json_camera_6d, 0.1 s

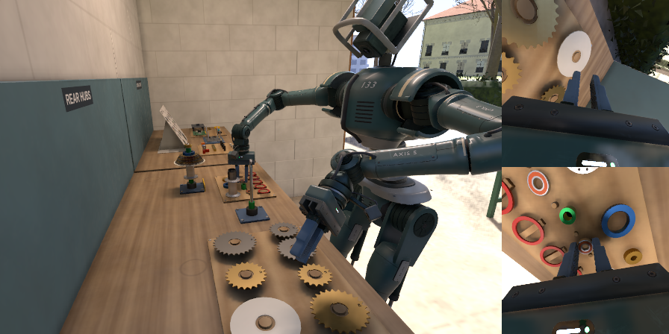R -38 54 1263, 1 95 30, -100 -1 7, 24. L 93 163 554, -54 78 -31, -48 -59 -65, 18. Base. Camera 453, -2 -95 -30
{"right": {"position": [-0.038, 0.054, 1.263], "rotation": [-0.072, 0.300, -0.951, -0.997, -0.008, 0.073], "gripper": 0.024}, "left": {"position": [0.093, 0.163, 0.554], "rotation": [0.690, 0.203, -0.695, -0.481, -0.589, -0.650], "gripper": 0.018}, "base": [0.000, 0.000, 0.000]}

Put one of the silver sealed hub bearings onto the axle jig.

{"right": {"position": [-0.037, 0.019, 1.249], "rotation": [-0.072, 0.300, -0.951, -0.997, -0.006, 0.073], "gripper": 0.000}, "left": {"position": [0.094, 0.163, 0.553], "rotation": [0.690, 0.203, -0.695, -0.481, -0.589, -0.650], "gripper": 0.018}, "base": [0.000, 0.000, 0.000]}
